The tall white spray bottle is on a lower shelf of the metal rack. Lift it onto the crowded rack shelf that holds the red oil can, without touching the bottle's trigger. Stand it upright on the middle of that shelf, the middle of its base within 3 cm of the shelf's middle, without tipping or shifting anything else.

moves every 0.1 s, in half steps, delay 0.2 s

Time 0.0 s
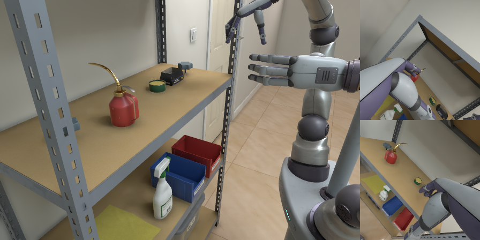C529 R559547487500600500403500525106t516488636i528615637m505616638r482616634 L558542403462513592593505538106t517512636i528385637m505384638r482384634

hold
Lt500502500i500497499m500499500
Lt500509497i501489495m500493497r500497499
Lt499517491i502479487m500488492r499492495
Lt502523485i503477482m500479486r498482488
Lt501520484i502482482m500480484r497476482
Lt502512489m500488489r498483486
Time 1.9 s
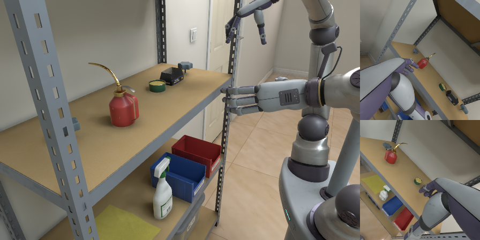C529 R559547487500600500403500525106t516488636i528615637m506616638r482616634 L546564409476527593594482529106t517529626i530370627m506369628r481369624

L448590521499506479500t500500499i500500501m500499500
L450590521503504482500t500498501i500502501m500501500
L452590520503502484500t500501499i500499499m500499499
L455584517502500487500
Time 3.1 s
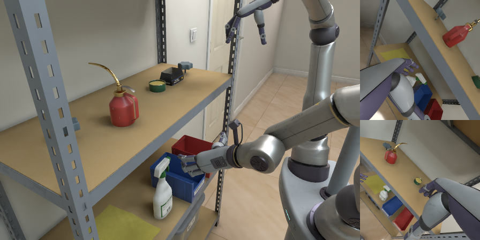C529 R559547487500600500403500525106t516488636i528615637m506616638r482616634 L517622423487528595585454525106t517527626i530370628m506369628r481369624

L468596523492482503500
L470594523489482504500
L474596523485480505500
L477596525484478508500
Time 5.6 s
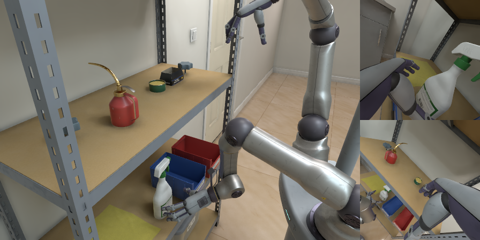C529 R559547487500600500403500525106t516488636i528615637m505616638r482616634 L494702445427547549556500583106t517522630i529376631m505375632r481374628

L467520521500496500500t500496501i500503501m500503501
L479514513500498500500t500501499i500500501m500501500
L490506508t500498501i500502501m500501501
Lt500492503i500505502m500502501
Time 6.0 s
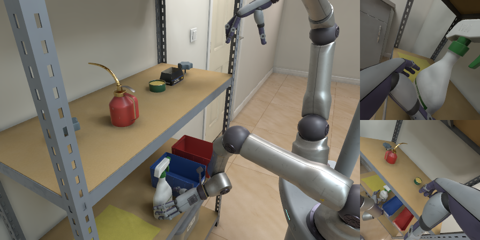C529 R559547487500600500403500525106t516488636i528615637m506616638r482616634 L484708451424547545551500586106t517520631i529377632m505376633r482376629

Lt500500501i500499500m500499500
Lt500503499
Lt500502500i500500501m500502502r500503502
Lt500497503i499507504m500505503r501506503
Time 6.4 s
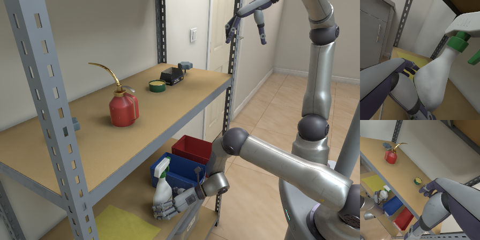C529 R559547487500600500403500525106t516488636i528615637m506616638r482616634 L483709452424547545551500586106t517515633i529380634m506378634r482376629

Li499508504m500506503r501506503
Lt500494503i499507503m500506502r501505503
Lt500492502i499506501m500505501r500504502
Lt500493502m500505501r500505501
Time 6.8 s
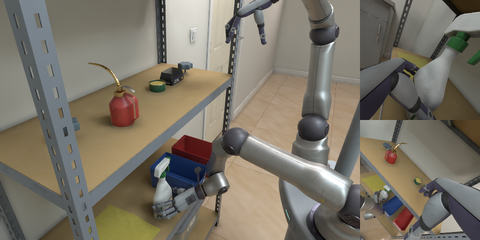C529 R559547487500600500403500525106t516488636i528615637m506616638r482616634 L483708452424547545551500586106t516517634i529384637m506382637r482381632

Li500505500m500505500r500505500
Lt500504499i499506500m500505500r500505500
Li500501500m500505500r500505500
Lm500505500r500505500
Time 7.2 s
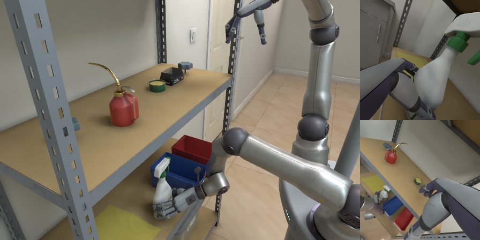C529 R559547487500600500403500525106t516488636i528615637m506616638r482616634 L483708452424547545551500586104t517509636i528390638m505388638r483387634

Lm500505500r500505500
Lm500501500r500505500
Lt500487503i499509501m500504500r500505500
Lt500472505i499517502m500508500
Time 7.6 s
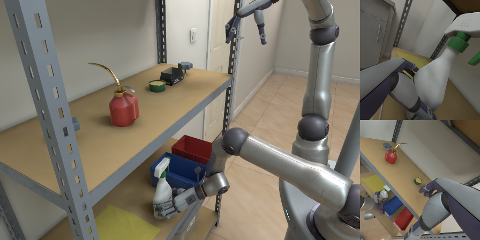C529 R559547487500600500403500525106t516488636i528615637m506616638r482616634 L483708452424547545551500586105t517513635i528391638m505393638r483393634

Lt501462504i498522502m500512500
hold
L500498500t501463503i498525500m500516499r500504500
L500490500i498526500
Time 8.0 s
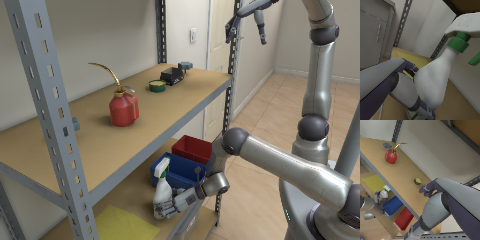C529 R559547487500600500403500525106t516488636i528615637m505616638r482616634 L483708452424547545551500586097t517508637i528394638m505394638r484398634

L502478499
L505464496t503462503i498523500m500515499r500505500
L508456493t507461503
L509468495
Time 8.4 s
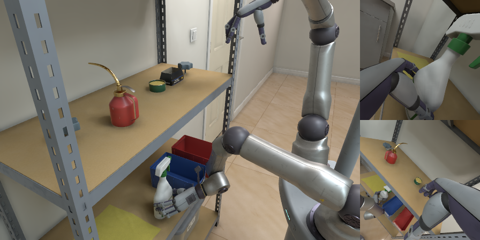C529 R559547487500600500403500525106t516488636i528615637m505616638r482616634 L483707452424547545551500586096t512508636i527396638m506395638r484400634

L506484498t508461503r500505500
hold
L499496498
hold
